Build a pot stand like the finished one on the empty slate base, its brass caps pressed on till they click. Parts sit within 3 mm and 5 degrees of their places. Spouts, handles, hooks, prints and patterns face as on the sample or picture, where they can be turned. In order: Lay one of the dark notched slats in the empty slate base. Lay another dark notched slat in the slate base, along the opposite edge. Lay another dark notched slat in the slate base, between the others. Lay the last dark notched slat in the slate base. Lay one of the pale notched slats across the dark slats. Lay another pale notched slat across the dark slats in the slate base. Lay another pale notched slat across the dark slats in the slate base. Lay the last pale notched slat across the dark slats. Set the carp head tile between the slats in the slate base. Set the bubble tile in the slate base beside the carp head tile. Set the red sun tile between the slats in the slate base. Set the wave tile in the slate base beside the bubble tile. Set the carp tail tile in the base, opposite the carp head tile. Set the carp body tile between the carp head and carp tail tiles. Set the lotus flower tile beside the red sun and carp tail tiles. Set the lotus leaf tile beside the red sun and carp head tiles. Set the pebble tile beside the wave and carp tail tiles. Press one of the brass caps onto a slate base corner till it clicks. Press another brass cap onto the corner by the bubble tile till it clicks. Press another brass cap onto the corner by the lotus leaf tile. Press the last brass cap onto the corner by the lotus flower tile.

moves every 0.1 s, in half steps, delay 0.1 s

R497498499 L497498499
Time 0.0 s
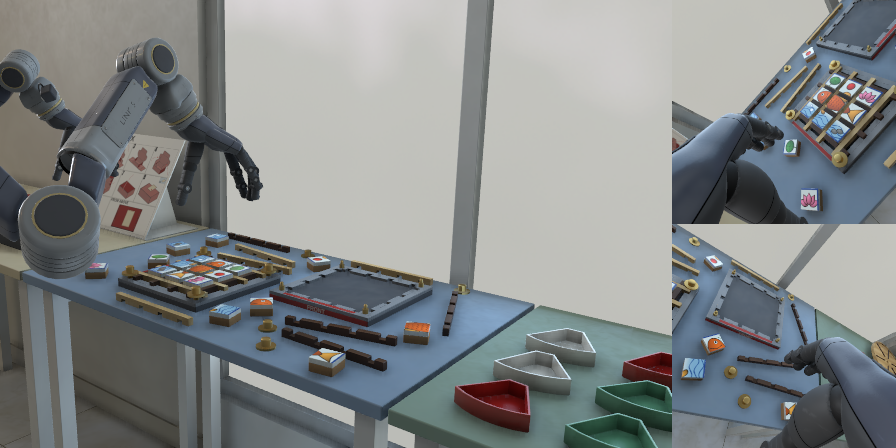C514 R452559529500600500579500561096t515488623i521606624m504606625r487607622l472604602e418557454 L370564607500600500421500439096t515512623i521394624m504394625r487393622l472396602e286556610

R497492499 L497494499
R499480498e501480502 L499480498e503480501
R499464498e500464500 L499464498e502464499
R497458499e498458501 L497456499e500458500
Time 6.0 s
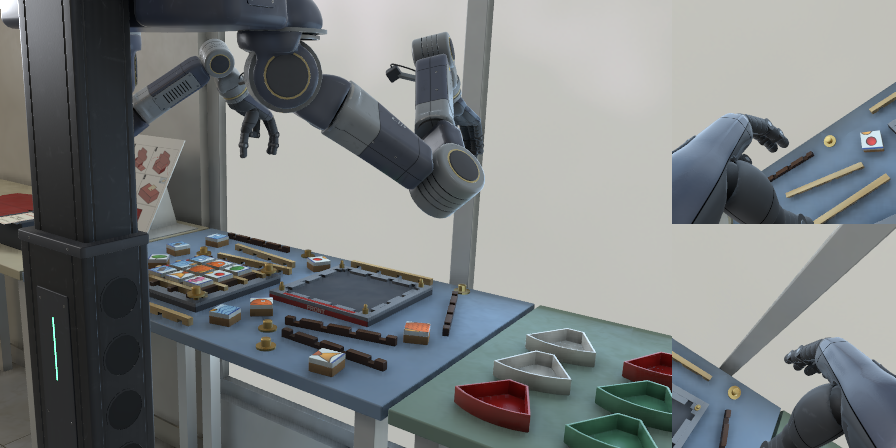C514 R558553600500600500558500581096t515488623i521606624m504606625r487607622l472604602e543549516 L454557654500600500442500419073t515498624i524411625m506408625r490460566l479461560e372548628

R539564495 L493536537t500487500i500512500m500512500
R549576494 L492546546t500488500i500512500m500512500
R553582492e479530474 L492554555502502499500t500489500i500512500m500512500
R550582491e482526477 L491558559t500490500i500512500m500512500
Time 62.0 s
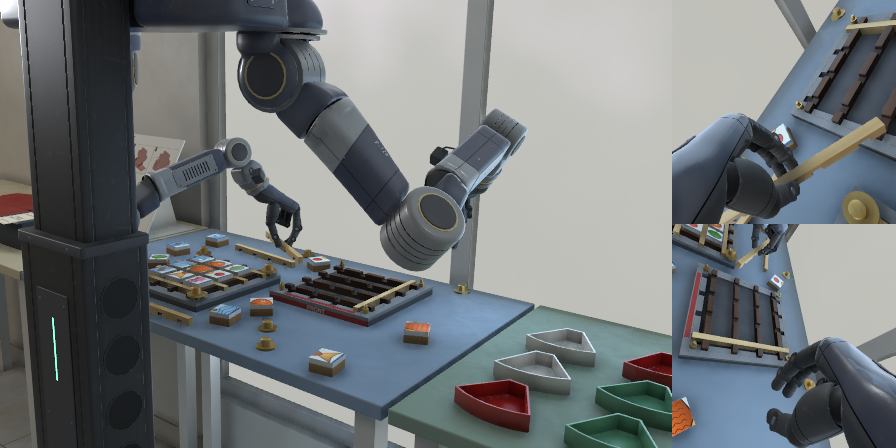C514 R554584565500600500458500591018t515530624i524564626m507564625r490540566l478539560e531559481 L475606635503600498404502471008t515465624i523442626m506442625r490459556l478458551e388581588

L570500438496564489500
L571500440497564486500e519474565
L573500439498564484500e529472564
L571502440500562483500e542470559
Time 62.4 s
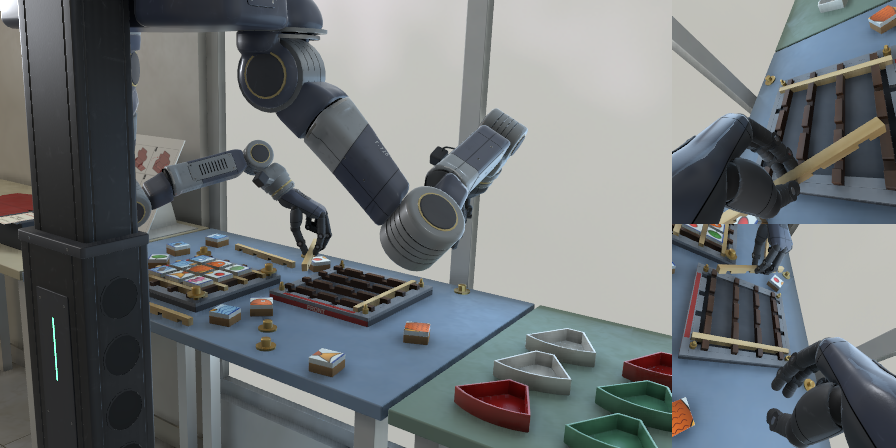C514 R554584565500600500458500591018t515530624i524564626m507564625r490540566l478539560e531559481 L491606621509599492403510520008t515465624i523442626m506442625r490457556l478458551e393576602

R497498499 L566506444500558485500
L558512451501550487500
L542518464500536489500
L521522481499518492500
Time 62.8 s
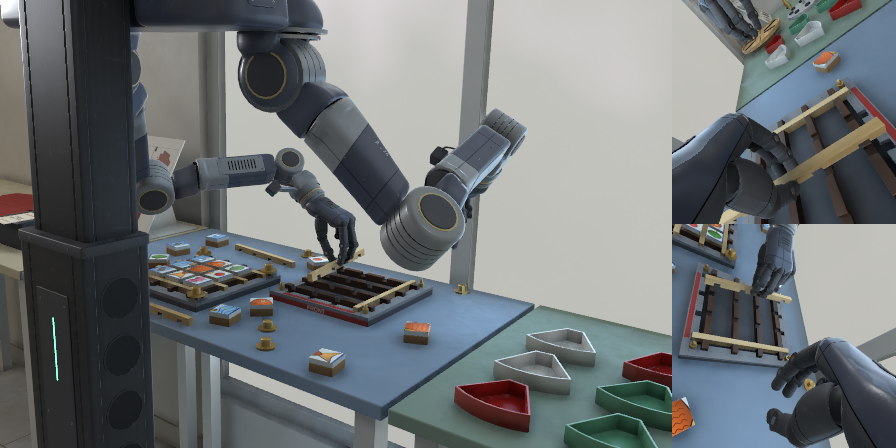C514 R554584565500600500458500591018t515530624i524564626m507564625r490540566l478539560e531559481 L503608610514598489417518553008t515465624i523442626m506442625r490457556l478458551e402571610

L506518493500506494500
L497510497
hold
hold
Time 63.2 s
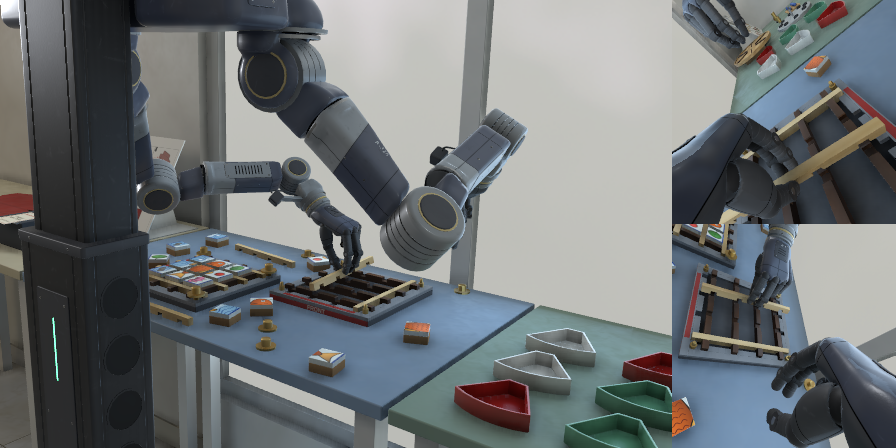C514 R554584565500600500458500591018t515530624i524564626m507564625r490540566l478539560e531559481 L505612609517598488421521557008t515465624i523442626m506442625r490457556l478458551e405570610

hold
L500504500497502503500t500491497m500504499
L500510500493504505500
L500512500494504502500
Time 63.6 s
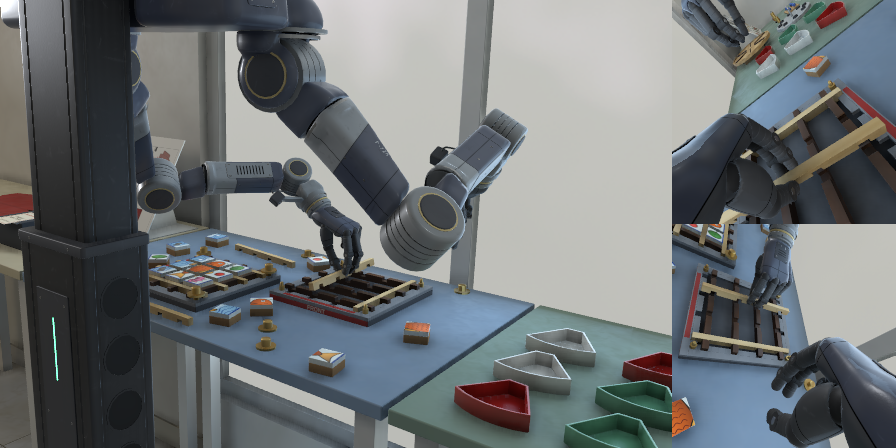C514 R554584565500600500458500591018t515530624i524564626m507564625r490540566l478539560e531559481 L505613609515598486421520557008t515465624i523442626m507442626r490457556l478458551e405570610

L498514501
L497514499
L497514497
L496510500
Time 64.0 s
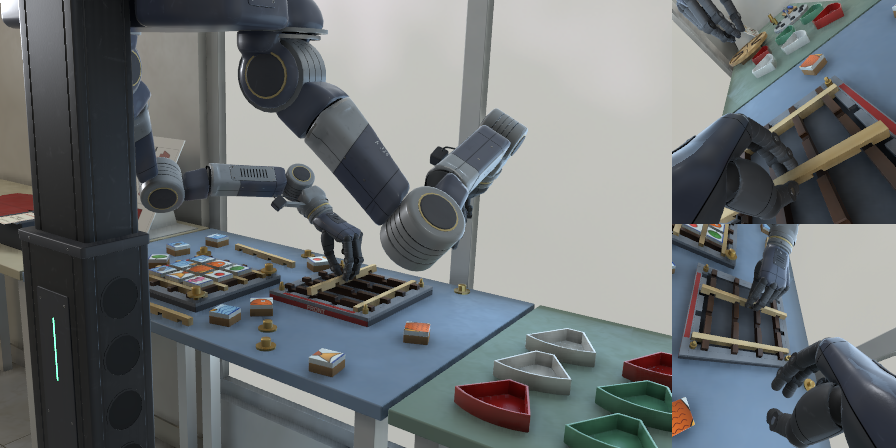C514 R554584565500600500458500591018t515530624i524564626m507564625r490540566l478539560e531559481 L506616609514598484421521558008t514465624i523442626m507442626r490457556l478458551e407570610

L496506501
L494502502
L493502503501500502500
L494502502505500507500
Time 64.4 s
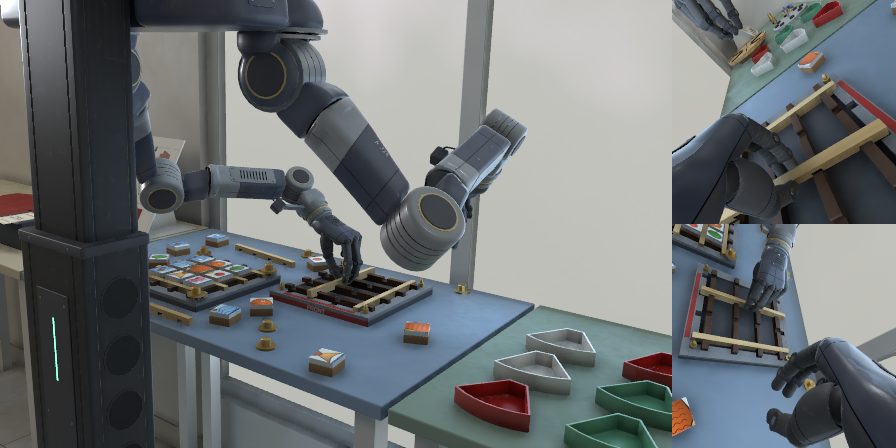C514 R554584565500600500458500591018t515530624i524564626m507564625r490540566l478539560e531559481 L505617609514598484421521558008t514465624i523442626m507442626r490457556l478458551e407570610

L496500501510500513500
L499502498511500517500
L503502497514500518500
L503504497512500515500
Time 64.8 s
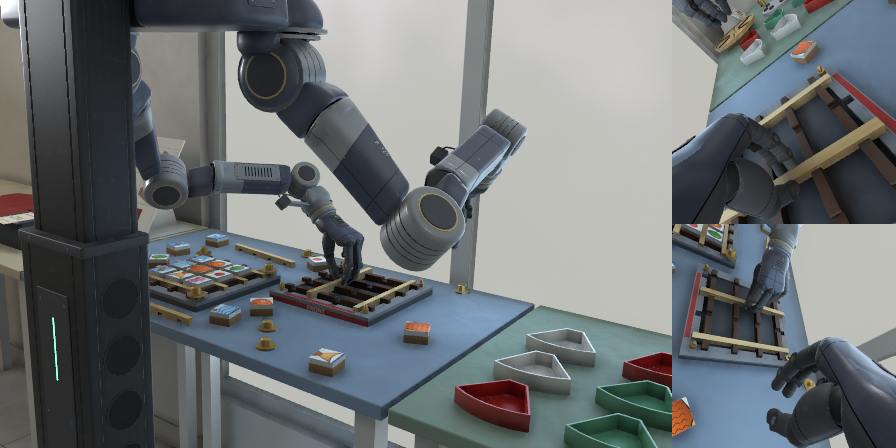C514 R554584565500600500458500591018t515530624i524564626m507564625r490540566l478539560e531559481 L505618609502600492420506559008t515465624i523442626m507442626r490457556l478458551e410567613

L501504497508500510500
L499504498
hold
hold
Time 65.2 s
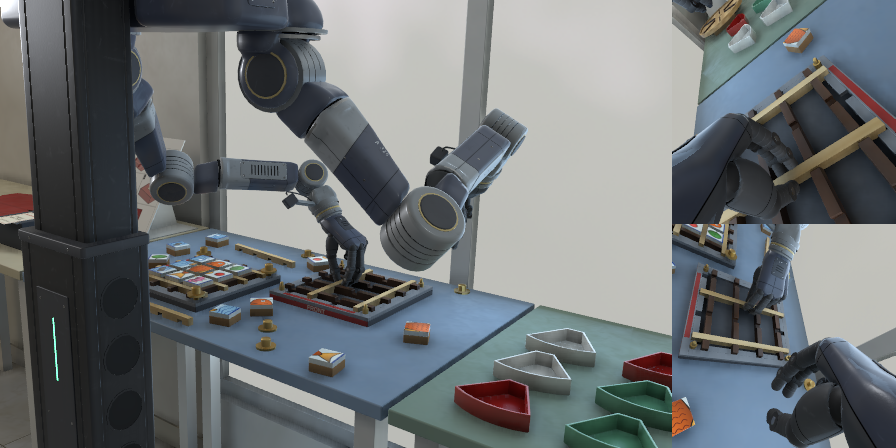C514 R554584565500600500458500591018t515530624i524564626m507564625r490540566l478539560e531559481 L505619609497600496420500559008t515465624i523442626m507442626r490457556l478458551e412566613

L498498501500500500500t501494498i500504498m499504498
Lt500498500i500502500m500501500
Lt500501500i500499500m500499500
L498496501t500502500i499498500m500498500
L498488501t500503500i499496500m500496500
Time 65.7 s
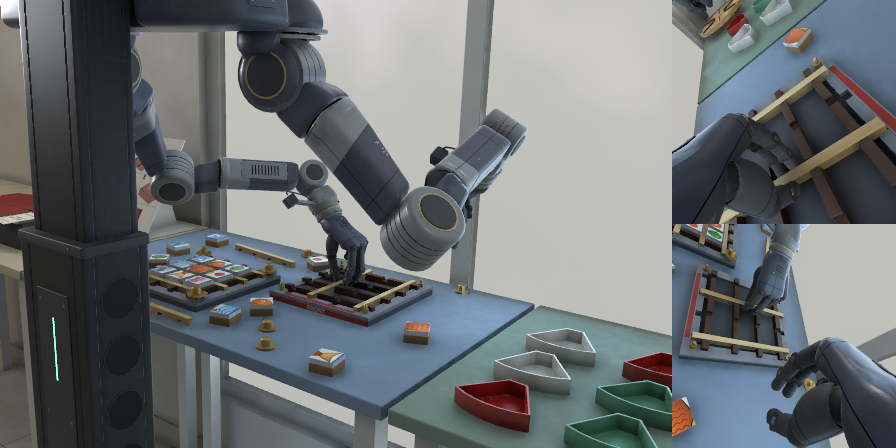C514 R554584565500600500458500591018t515530624i524564626m507564625r490540566l478539560e531559481 L505619609497600496420500559010t515466624i524442626m507442626r490457556l478458551e412566613

L496478501t500504500i500496500m500496500
L493464503502498499500t500502500i500495500m500496500r500501502l500501501e493490514
L487454510502492499500i500498500r500503503l501502505
L470458533502478499500m500499499r500502506l500501504
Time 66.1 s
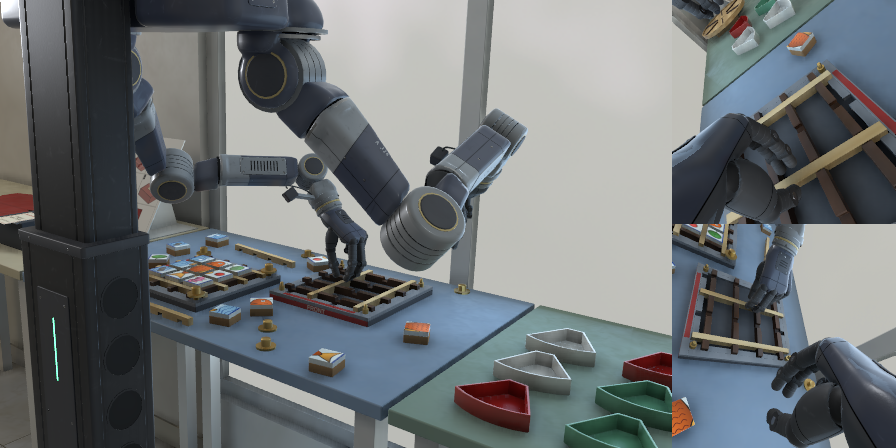C514 R554584565500600500458500591018t515530624i524564626m507564625r490540566l478539560e531559481 L505614610497600497419500559018t515470624i523437626m507437626r490457556l478458551e412565615

L452468558502462499500r500501504l501502504
L438482572502452499500i500501499l500501504
L433492580504446500500r500500502l501501504
L432498583504444500500r500500502l500500503e442522473
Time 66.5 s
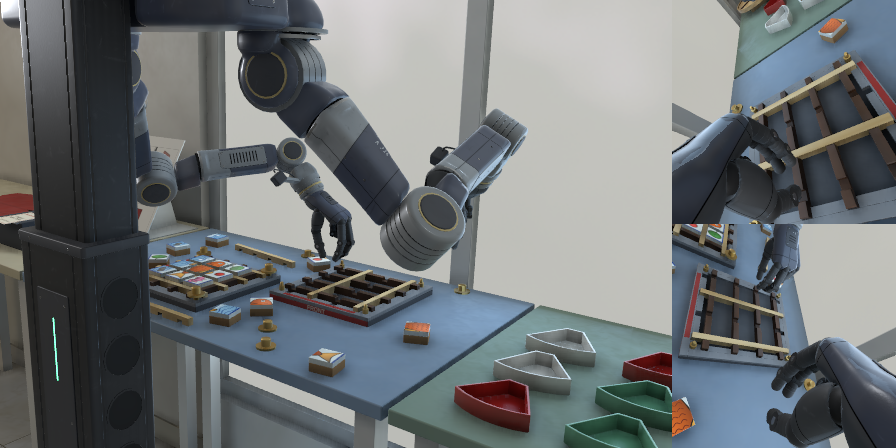C514 R554584565500600500458500591018t515530624i524564626m507564625r490540566l478539560e531559481 L496607621499600498407500536018t515470624i523436626m507436625r490460561l479461556e400568613

L432500585502446499500r500500502
L432500585502446499500r500500502
L431498585503444501500r500500502
L430498584501444502500r500500502
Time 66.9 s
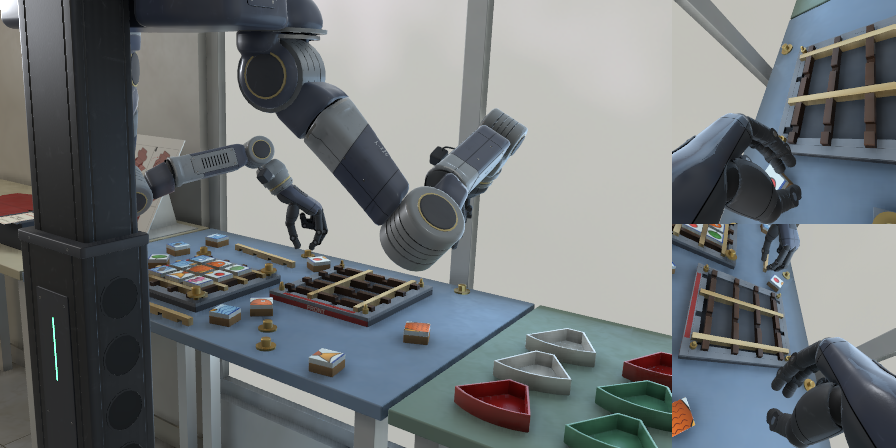C514 R554584565500600500458500591018t515530624i524564626m507564625r490540566l478539560e531559481 L479607643500600499401500488018t515470624i523437625m507436625r490460564l478461559e387574604

L432500583500446500500
L432500585502446499500
L433504582501446502500e488500498
L441510573501452502500e493496503
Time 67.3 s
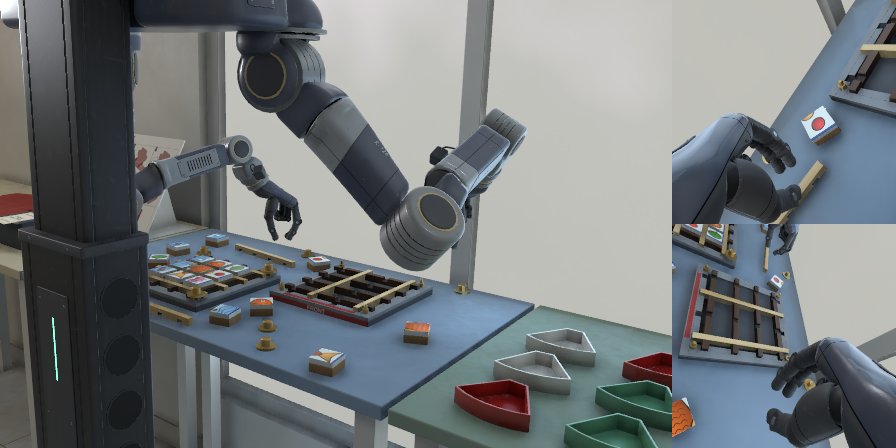C514 R554584565500600500458500591018t515530624i524564626m507564625r490540566l478539560e531559481 L466607660500600499412500452018t515470624i523437625m507436625r490460566l478461559e385576601

L451518560503460501500e497498499
L469524536503476501500
L486522514500490500500
L495512504
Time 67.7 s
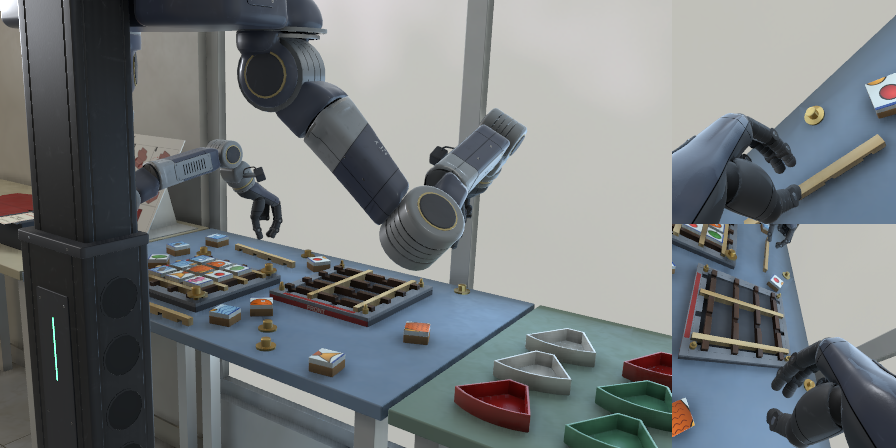C514 R554584565500600500458500591018t515530624i524564626m507564625r490540566l478539560e531559481 L455611673500600500431499428018t515470624i523437625m507436625r490460566l478461559e384575600

hold
hold
L499506496502500499500
L498516494
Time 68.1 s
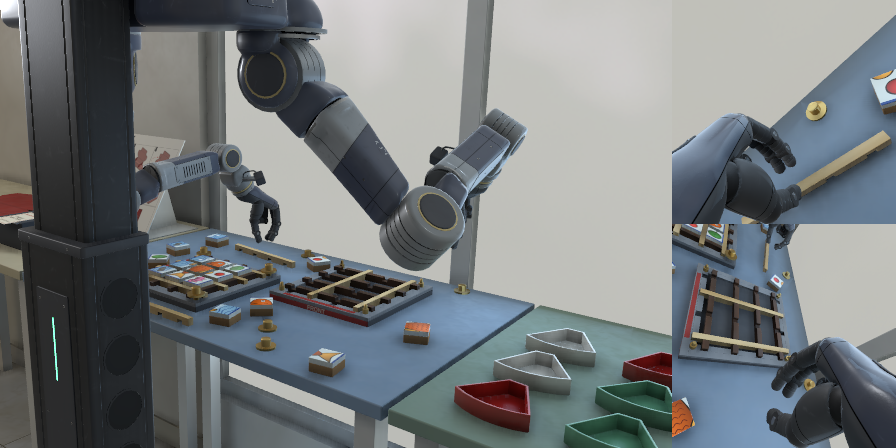C514 R554584565500600500458500591018t515530624i524564626m507564625r490540566l478539560e531559481 L455613674500600499431499428018t515470624i523437625m507436625r490460566l478461559e384575600

L496522495
L497526497
L497526499
L499524498
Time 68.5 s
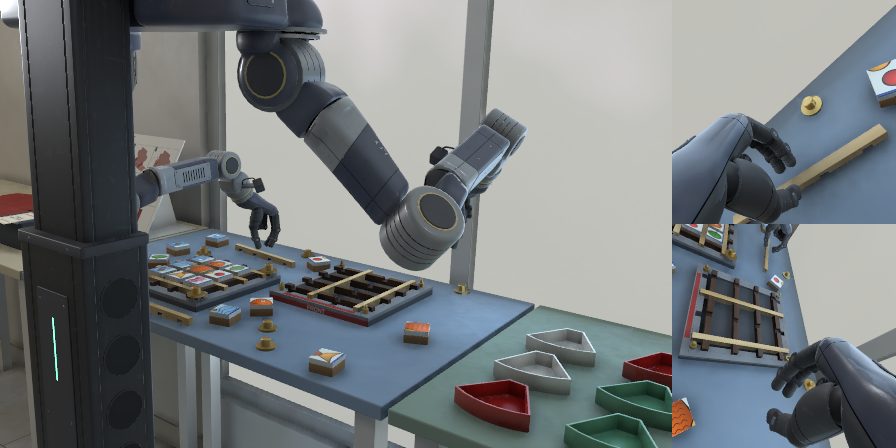C514 R554584565500600500458500591018t515530624i524564626m507564625r490540566l478539560e531559481 L455618673500600500431500427018t515470624i523437625m507436625r490460566l478461559e384577598

L499518498
L499512498
L497506499
L497502499
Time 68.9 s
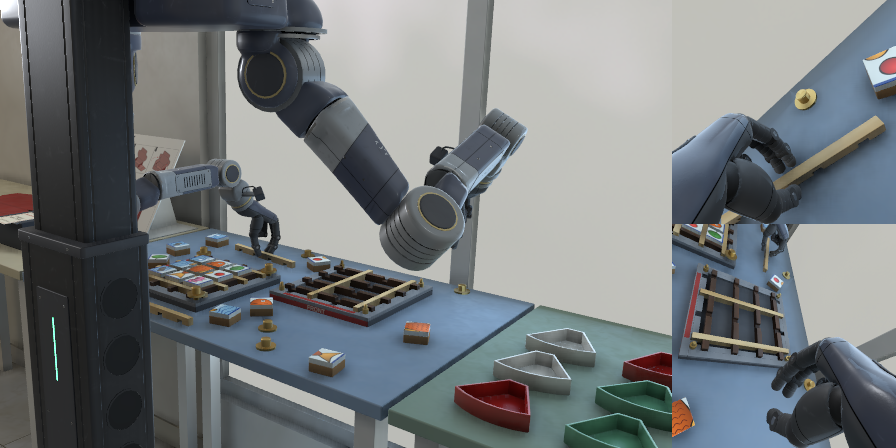C514 R554584565500600500458500591018t515530624i524564626m507564625r490540566l478539560e531559481 L455622673500600500431500428018t515470624i523437625m507436625r490460566l478461559e385577597

hold
hold
Lt500495500i501504500m500505500
hold
Li500504500m500505500
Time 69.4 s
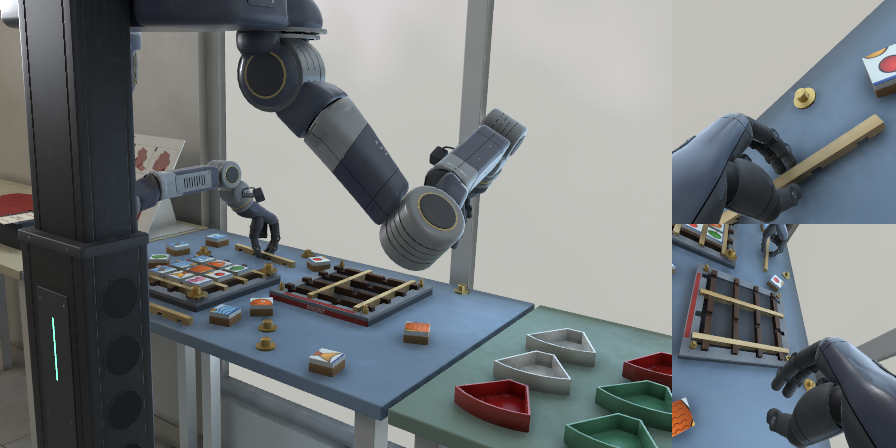C514 R554584565500600500458500591018t515530624i524564626m507564625r490540566l478539560e531559481 L455622673500600500431500428014t515467624i524439625m507439625r490460566l478461559e385577597

Lt500496500i500504500m500505500
Lt500501500i500505500m499500500
Lt500498499i499500500m499501499
Lt501492498i499501499m500502499r500500499l501500499
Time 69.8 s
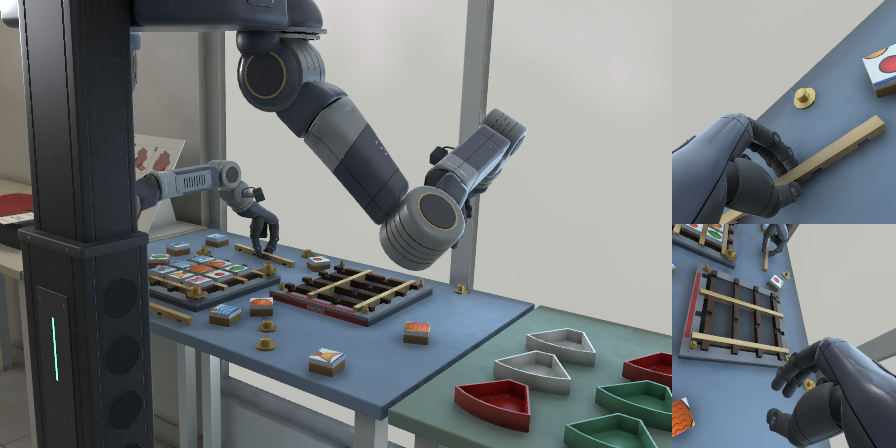C514 R554584565500600500458500591018t515530624i524564626m507564625r490540566l478539560e531559481 L455622673500600500431500428010t515467625i524442626m506441625r490460566l478461559e385577597

Lt501489497i499502499m500504499r500500497l501500497
L497494499t501491497m500504498
L499486498i499505499m500505498r500500497l501500497
L499470498i499505498r500500497l501500498
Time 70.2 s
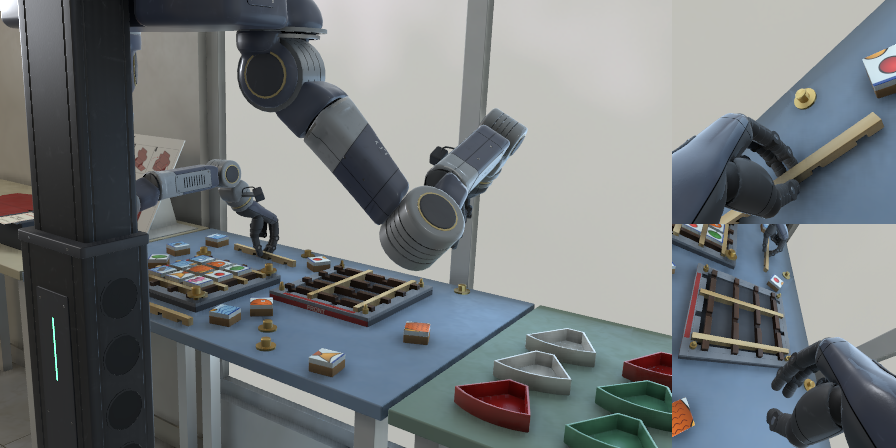C514 R554584565500600500458500591018t515530624i524564626m507564625r490540566l478539560e531559481 L455621673500600500431500428008t515464624i524441626m506441625r490460563l479461557e385577597

L502454495502502499500l500500498
L509446484500512500500r500500497l500500498
L522446468500524500500
L534456450500538500500r500499497l500499498
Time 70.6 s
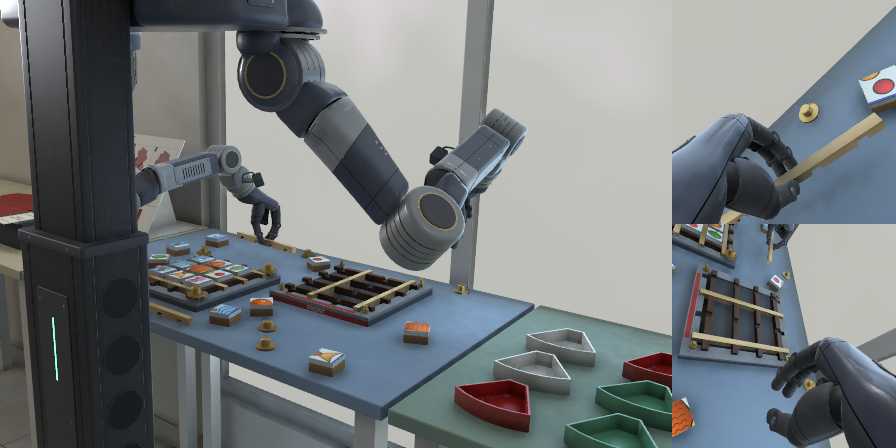C514 R554584565500600500458500591018t515530624i524564626m507564625r490540566l478539560e531559481 L457611671500600500427500432008t515465624i523442625m507442625r490460560l479461554e384576598

L545472433500550500500e496492517
L550486424497556497500e498492516
L551496422496556495500r499499499l500499499e503494514
L553500421497558493500e508494514
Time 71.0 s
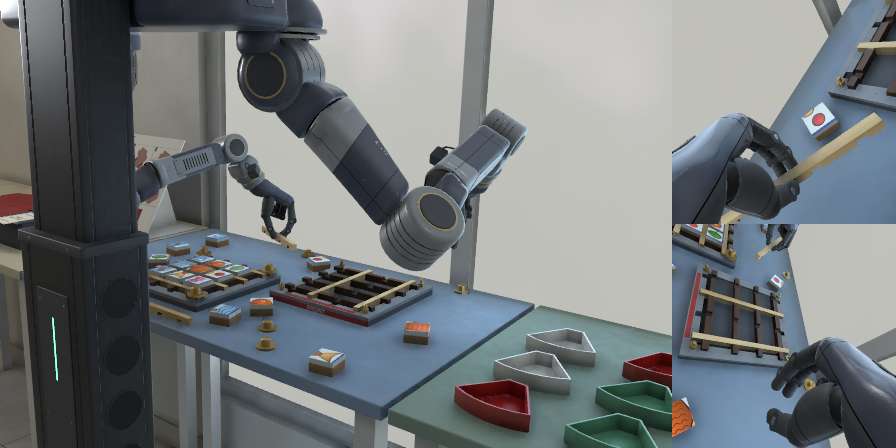C514 R554584565500600500458500591018t515530624i524564626m507564625r490540566l478539560e531559481 L469606654502600499405501470008t515465624i523442625m507442625r490459557l479460552e384575602

L553500421496558491500e511492517
L551500422496558489500i500503499m499505498r500499499l500499499e514492520
L551500422497558486500e520490522
L549500423497558486500
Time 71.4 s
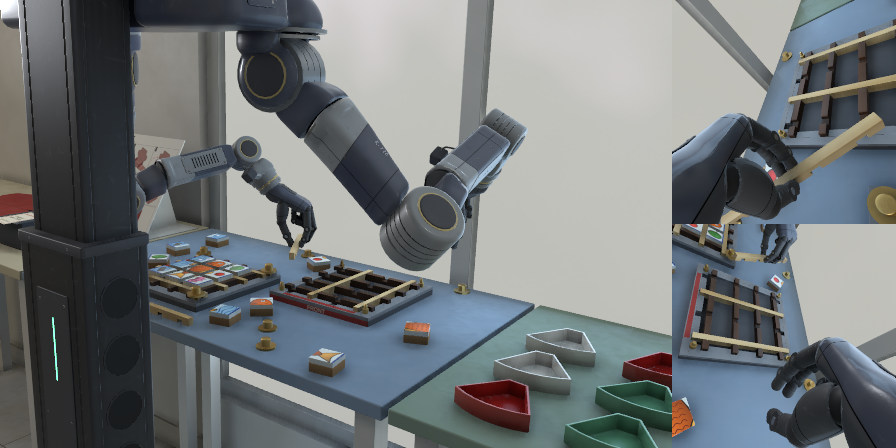C514 R554584565500600500458500591018t515530624i524564626m507564625r490540566l478539560e531559481 L481606636508600495401509515008t515465624i524442625m506442625r490458556l478458551e387573606

L550502424499556486500
L546508430499552487500
L539514440500544489500
L526518457500530489500
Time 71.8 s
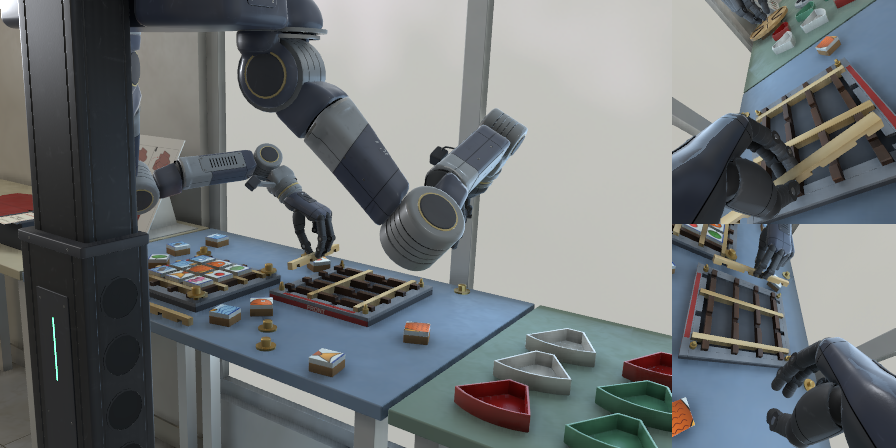C514 R554584565500600500458500591018t515530624i524564626m507564625r490540566l478539560e531559481 L490608622514599490414517548008t515465624i524442625m506442625r490458556l478458551e393571609

L511522479500514494500
L502518493499506496500
L497508499499502498500
hold
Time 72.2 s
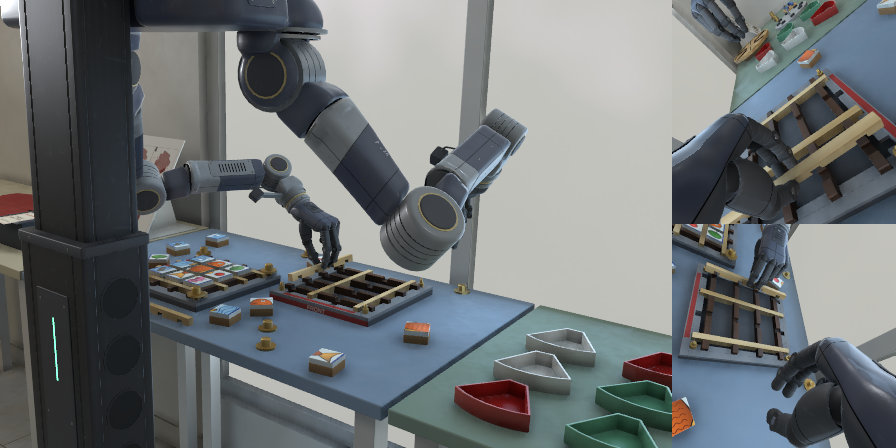C514 R554584565500600500458500591018t515530624i524564626m507564625r490540566l478539560e531559481 L494612617517598488421521558008t515465624i524442625m506442625r490458556l478458551e397571610

hold
hold
L497504499500502496500
L497510499499504492500
L497514499497502493500
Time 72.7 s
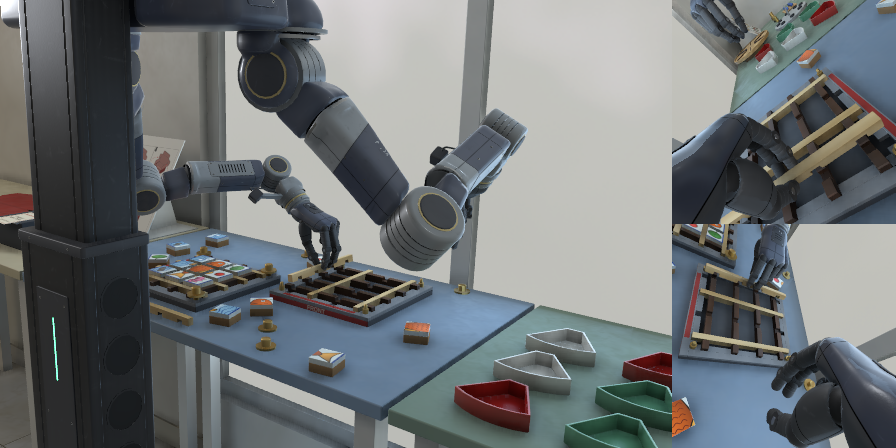C514 R554584565500600500458500591018t515530624i524564626m507564625r490540566l478539560e531559481 L494613617519598488422522558008t515465624i524442625m506442625r490458556l478458551e396572609

L497514499498502494500
L497514499
L497514499
L497510499
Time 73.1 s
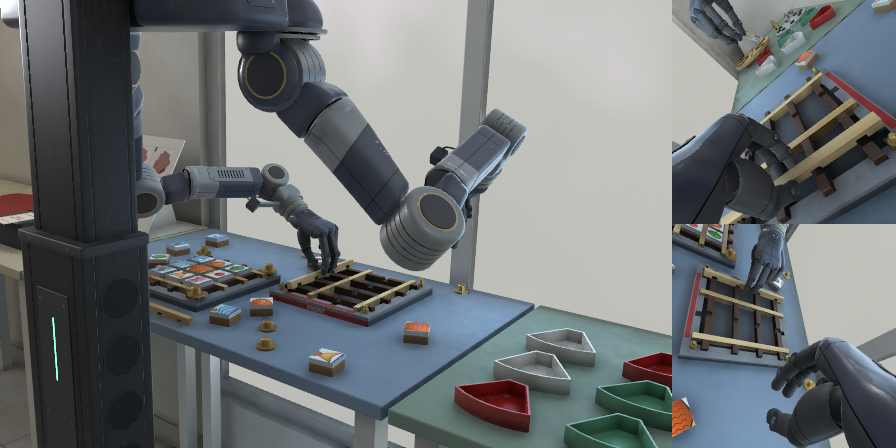C514 R554584565500600500458500591018t515530624i524564626m507564625r490540566l478539560e531559481 L494616617521597486423525559008t515465624i524442625m506442625r490458556l478458551e397572608

L497504499
L494500500
L493500503503500501500
L494500502505500507500
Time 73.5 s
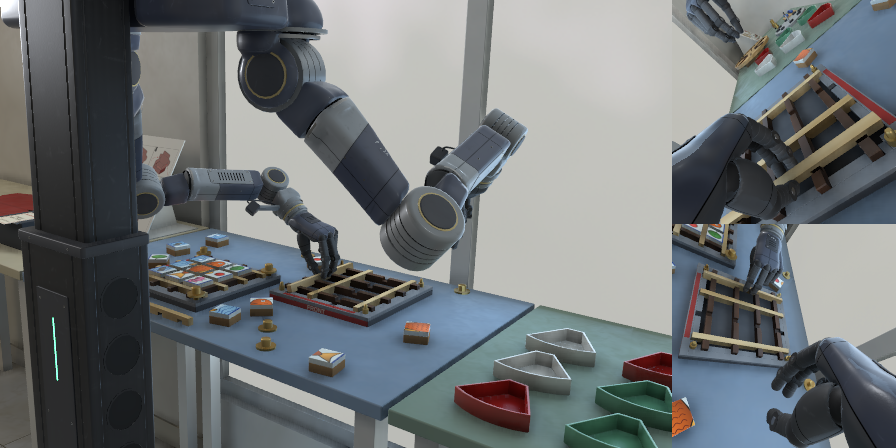C514 R554584565500600500458500591018t515530624i524564626m507564625r490540566l478539560e531559481 L493618617521597487423525559008t515465624i524442625m506442625r490458556l478458551e396573607

L498500501510500513500
L501500497513500516500
L502502495514500518500e511484523
L503502497510500515500t500493498i499504499r500499499
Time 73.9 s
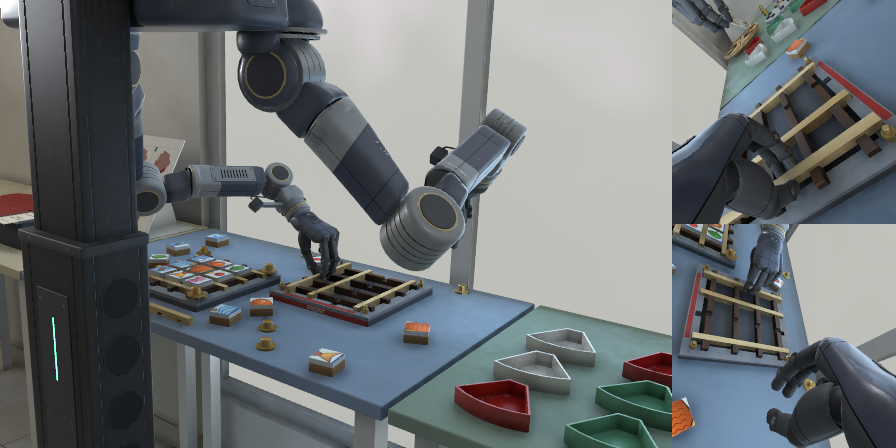C514 R554584565500600500458500591018t515530624i524564626m507564625r490540566l478539560e531559481 L493618618513599493422515560008t515465624i524441625m506442625r490458556l478458551e398571609

L501502497508500510500
hold
hold
L497498499t500494499i500503499m500504498
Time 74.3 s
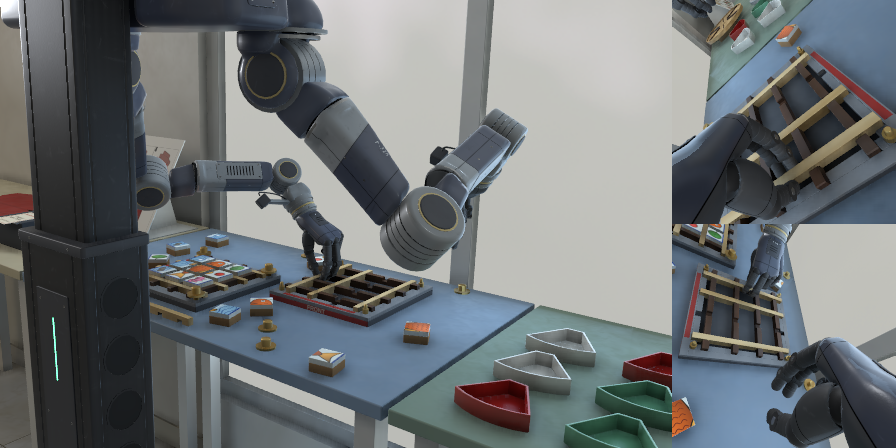C514 R554584565500600500458500591018t515530624i524564626m507564625r490540566l478539560e531559481 L493618617505600499421504561008t515465624i524442625m506442625r490457556l478458551e399569612

Lt500498500i500501500m500501500
Lt500501500i500499500m500499500
L497498499t500502500i500498500m500498500
L497490499t500504500i500497500m500497500
